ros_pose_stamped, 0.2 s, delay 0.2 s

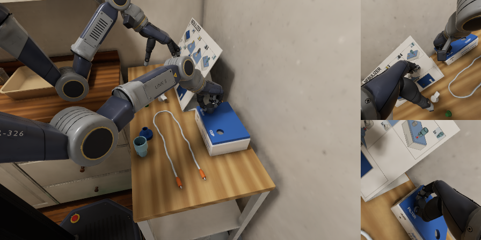R 651 102 94, 10 -6 -99, 96 26 8, 20, tips 16 29 124, 25 60 124, 4 66 125, -10 43 56, -22 42 51. L 524 267 223, 0 0 -100, -98 17 0, 96, tips 15 12 123, 21 -106 124, 4 -106 125, -13 -107 122, -28 -104 102. Base. Camera 369 -379 549, 24 68 -69, 94 -34 -2
right_pose: {position: {x: 0.6510, y: 0.1017, z: 0.0941}, orientation: {x: 0.609, y: 0.791, z: 0.008, w: 0.059}}
right_gripper: {position: 0.0196}
right_thumb: {thumb_x: 0.0162, thumb_y: 0.0287, thumb_z: 0.1236}
right_index: {index_x: 0.0245, index_y: 0.0602, index_z: 0.1243}
right_middle: {middle_x: 0.0045, middle_y: 0.0664, middle_z: 0.1249}
right_ring: {ring_x: -0.0102, ring_y: 0.0428, ring_z: 0.0562}
right_little: {little_x: -0.0219, little_y: 0.0416, little_z: 0.0513}
left_pose: {position: {x: 0.5235, y: 0.2667, z: 0.2225}, orientation: {x: -0.643, y: 0.766, z: 0.002, w: 0.002}}
left_gripper: {position: 0.0960}
left_thumb: {thumb_x: 0.0150, thumb_y: 0.0120, thumb_z: 0.1231}
left_index: {index_x: 0.0211, index_y: -0.1057, index_z: 0.1242}
left_middle: {middle_x: 0.0040, middle_y: -0.1062, middle_z: 0.1253}
left_ring: {ring_x: -0.0125, ring_y: -0.1069, ring_z: 0.1215}
left_little: {little_x: -0.0282, little_y: -0.1044, little_z: 0.1022}
base: {forward: 0.0000, left: 0.0000, turn_left: 0.000}

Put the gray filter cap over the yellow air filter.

right_pose: {position: {x: 0.6508, y: 0.1004, z: 0.0937}, orientation: {x: 0.610, y: 0.791, z: 0.007, w: 0.054}}
right_gripper: {position: 0.0051}
right_thumb: {thumb_x: 0.0185, thumb_y: 0.0630, thumb_z: 0.1086}
right_index: {index_x: 0.0213, index_y: 0.0453, index_z: 0.1185}
right_middle: {middle_x: 0.0050, middle_y: 0.0467, middle_z: 0.1162}
right_ring: {ring_x: -0.0106, ring_y: 0.0423, ring_z: 0.0560}
right_little: {little_x: -0.0214, little_y: 0.0417, little_z: 0.0512}
left_pose: {position: {x: 0.5244, y: 0.2668, z: 0.2223}, orientation: {x: -0.643, y: 0.766, z: 0.002, w: 0.001}}
base: {forward: 0.0001, left: -0.0001, turn_left: 0.000}
